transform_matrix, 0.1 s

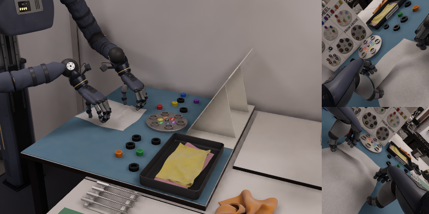R 449 17 32, 1 1 -100, 97 24 1, 55, tips 15 12 125, 21 81 125, 4 82 126, -13 83 121, -27 84 109. L 475 197 26, -7 -1 -100, -100 -2 7, 55, tips 15 -12 124, 21 -82 126, 4 -82 125, -13 -83 122, -27 -84 109. Base. Camera 1392 -919 670, -51 75 -41, 82 57 2
right matrix: -0.241 0.970 0.006 0.449 0.970 0.241 0.006 0.017 0.005 0.007 -1.000 0.032; gripper: 0.055; thumb: 0.015 0.012 0.125; index: 0.021 0.081 0.125; middle: 0.004 0.082 0.126; ring: -0.013 0.083 0.121; little: -0.027 0.084 0.109
left matrix: 0.024 -0.998 -0.066 0.475 -1.000 -0.023 -0.009 0.197 0.007 0.066 -0.998 0.026; gripper: 0.055; thumb: 0.015 -0.012 0.124; index: 0.021 -0.082 0.126; middle: 0.004 -0.082 0.125; ring: -0.013 -0.083 0.122; little: -0.027 -0.084 0.109
base: 0.000 0.000 0.000

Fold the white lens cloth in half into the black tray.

right matrix: -0.242 0.970 0.008 0.446 0.970 0.242 0.002 0.022 0.000 0.009 -1.000 0.031; thumb: 0.015 0.011 0.124; index: 0.021 0.082 0.125
left matrix: 0.026 -0.998 -0.065 0.473 -1.000 -0.025 -0.006 0.204 0.004 0.066 -0.998 0.023; little: -0.027 -0.085 0.109
